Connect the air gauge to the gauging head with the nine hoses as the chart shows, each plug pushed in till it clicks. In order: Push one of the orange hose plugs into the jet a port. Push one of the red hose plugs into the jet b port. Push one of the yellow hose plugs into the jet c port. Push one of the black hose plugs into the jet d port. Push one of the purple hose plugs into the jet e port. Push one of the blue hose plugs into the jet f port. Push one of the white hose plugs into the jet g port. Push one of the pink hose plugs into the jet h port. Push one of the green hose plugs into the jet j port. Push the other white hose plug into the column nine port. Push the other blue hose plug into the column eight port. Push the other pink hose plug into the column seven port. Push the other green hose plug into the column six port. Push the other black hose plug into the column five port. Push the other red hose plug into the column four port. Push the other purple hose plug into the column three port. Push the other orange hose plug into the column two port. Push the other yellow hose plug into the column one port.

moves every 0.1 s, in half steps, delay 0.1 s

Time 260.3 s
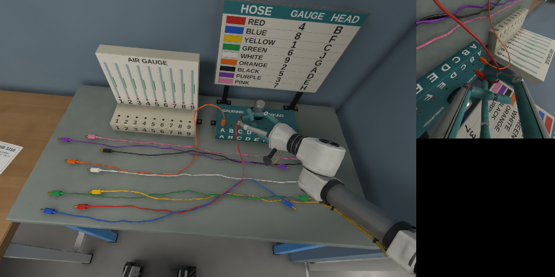C557 R540644361445546570474411538033t500553654i507501699m493502699e592571228

R475520526e480484548
R485512516e487492532
R490504511e489494523
R495500503500502498500e493496512
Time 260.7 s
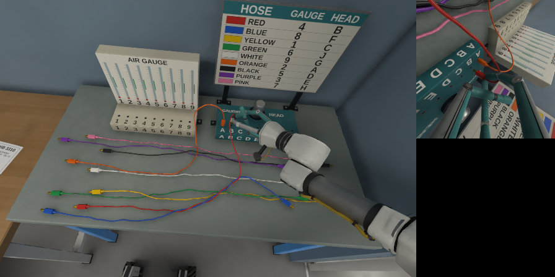C557 R535649367445544572476410537033t500553654i507501699m493502699e588569237

R496496501e494494510
Re496492507
hold
hold
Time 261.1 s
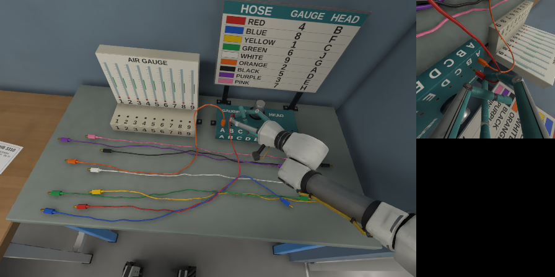C557 R535649368446544572476410537033t500553654i507501699m493502699e588568238

hold
hold
R495500497491500498500
R495500495485500495500e473440535
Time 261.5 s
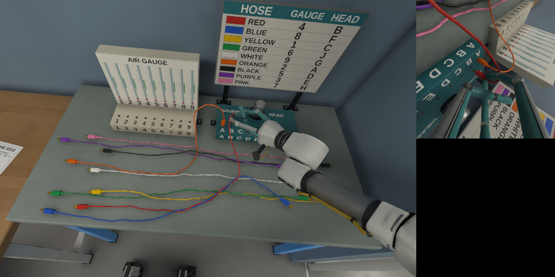C557 R535649368446544572476410537033t500553654i507501699m493502699e588568238

R497500495485500495500
hold
R500504498
R499504502
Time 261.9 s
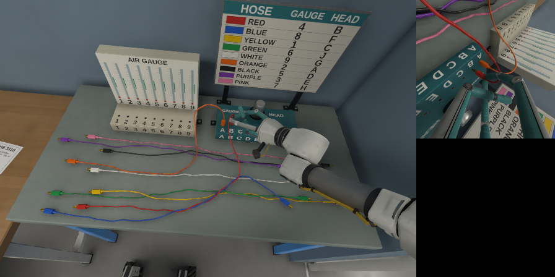C557 R535650367447551568474414544033t500553654i507501699m493502699e584560243

R495504503
R495504503
R496506499
R499510496
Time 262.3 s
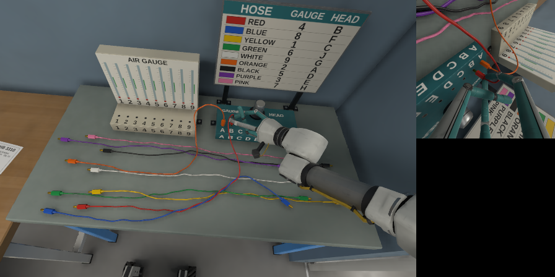C557 R535651368447551568474414544033t500553654i507501699m493502699e584560244

R499508496
R499506496
hold
hold
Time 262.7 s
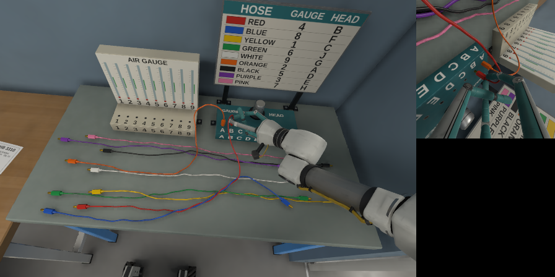C557 R535652368447551568474414544034t500553654i508503699m493504699e584561244

hold
R501512494498500490500
R502522491494500481500
R502528489494500481500
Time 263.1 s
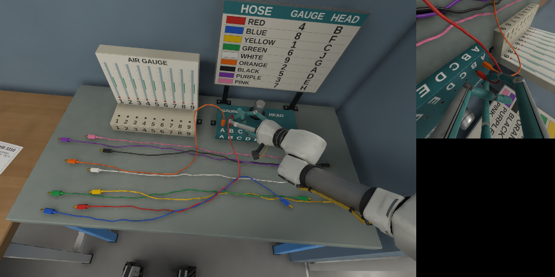C557 R535653367448552568472415544035t500553654i508505699m493506699e584561244

R502532491
R502534491
R503536493i486490495m513490495
R504534491i487488494m513487494
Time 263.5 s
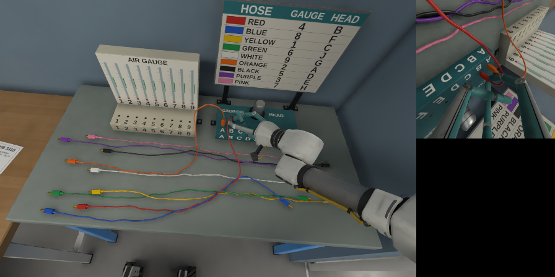C557 R535656366451556567467417545041t500553654i508512699m493512700e584562244

R504530491i486488494m514488494
R506528490
R504522491
hold
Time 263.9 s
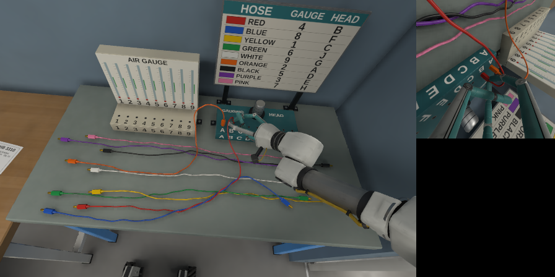C557 R536657366451556567467417545043t500553654i507513699m492514700e585563244

hold
R500508498
R495496503
R493486506
R491480506
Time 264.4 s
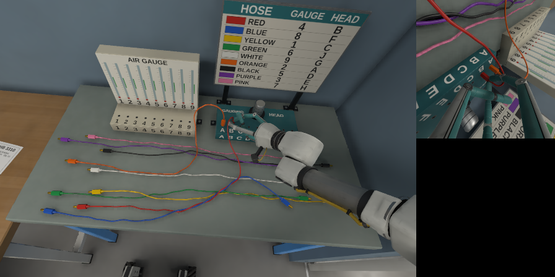C557 R536657366451556567467417545041t500553654i508511699m493512699e584562244

R492484502
R494488501i486496495m513496495
Ri486500495m513499495
Ri486501496m513500496
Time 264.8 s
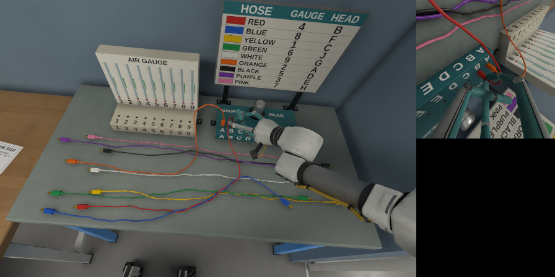C557 R535655367452558566466418547034t500553654i508503699m493504699e583559245

hold
R497494497
hold
Ri507504500m493504500
Ri513507499m488507499
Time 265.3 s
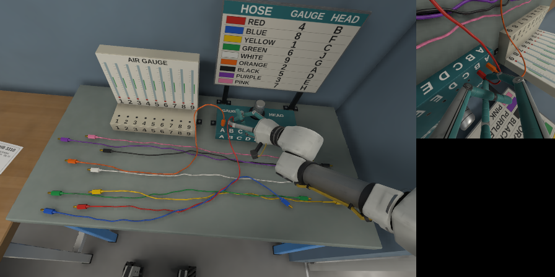C557 R535655367452558566466418547034t500553654i508503699m493504699e583559245

Ri513508499m487508499
Ri507504500m494503500
Ri498499501m502498501
Ri495498502m505497501
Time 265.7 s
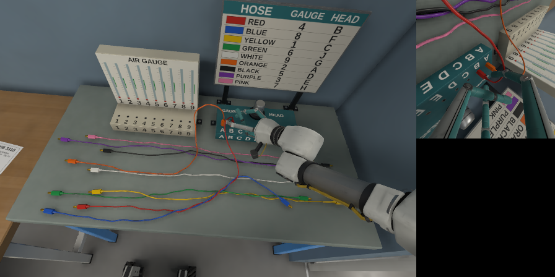C557 R535654367452557566466418546052t500553654i519510698m481511698e583559245

hold
Ri497499501m503499501
hold
hold
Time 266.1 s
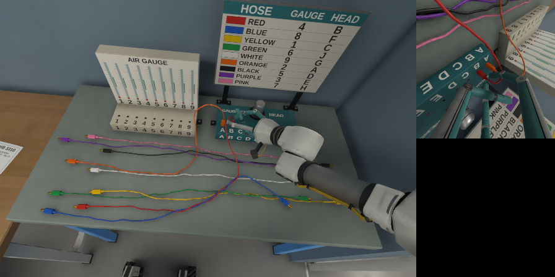C557 R535654367452558566466418546044t500553654i514508700m486508700e583559245

hold
R499490496
R502478491
R510452479498498499500
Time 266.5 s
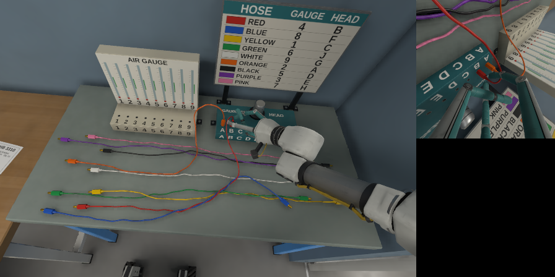C557 R535654367452558566466418547043t500553654i513507700m487508700e583559245

R519426467493494496500
R534404451485486487500e437352504
R549392435477480479500e410332509
R565394419468472468500e397342507
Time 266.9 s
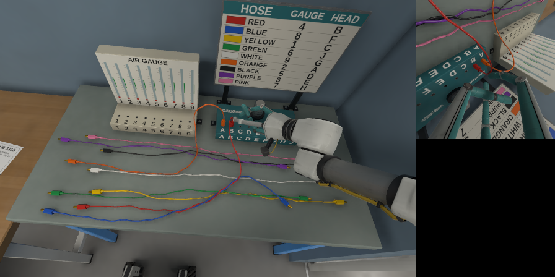C557 R539642361451563561460422548043t500553654i513507700m487508700e579544243

R577404406460466460500e403374506
R585426396457462455500e428414500
R589450389456460451500e456448496
R591474387457460446500e479472490
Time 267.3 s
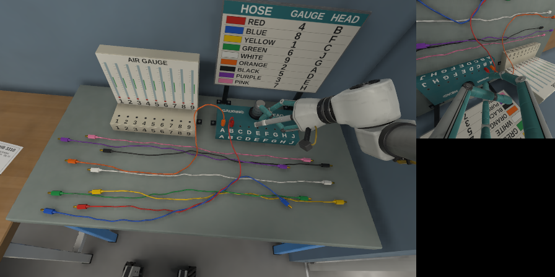C557 R553628344459584536435445552043t500553654i513507700m487508700e563519242

R593492386460458444500e495488487
R597512385463458439500e505496485
R599528387469456435500e510500483
R596546392473456435500e517506484
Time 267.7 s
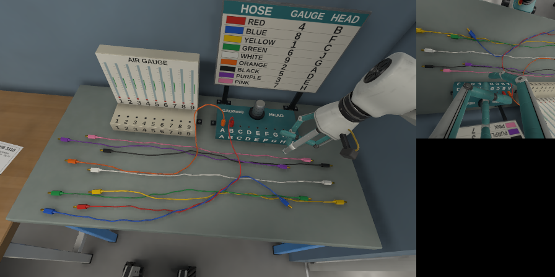C557 R571628322485598509411482541043t500553654i513507700m487508700e561514238

R592558399476456434500e520510487
R590574409482458432500e521518495
R588586418487458433500e520526508
R583594434491462443500e527540518
